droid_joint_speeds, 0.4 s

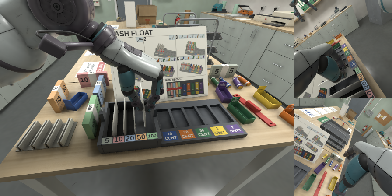R joints 47 110 22 107 105 -79 24, 595 -490 358, 0 0 -100, 100 0 0, 119, tips 21 -14 152, 30 130 154, 6 130 155. L joints 122 41 -65 126 103 -70 -4, 526 -34 137, -1 -5 -100, 0 100 -5, 0, tips 21 -48 153, 30 -66 154, 6 -67 155. Torso joints 268. Base. Head -7 39. Camera 267 -11 368, 78 -9 -62, -12 -99 0

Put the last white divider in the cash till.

[0.00, 0.00, 0.00, 0.00, 0.00, 0.00, 0.00, 0.00, 0.000, 0.000, 0.000, 0.000, 0.000, 0.000, 0.000, 0.000, 0.000, -0.02, -0.01, -0.02, 0.00, -0.03, 0.02, 0.00, 1.00, 0.000, 0.000, 0.000, 0.000, 0.000, 0.000, 0.000, 0.000, 0.000, 0.000, 0.000, 0.000, 0.000, 0.00, 0.00]
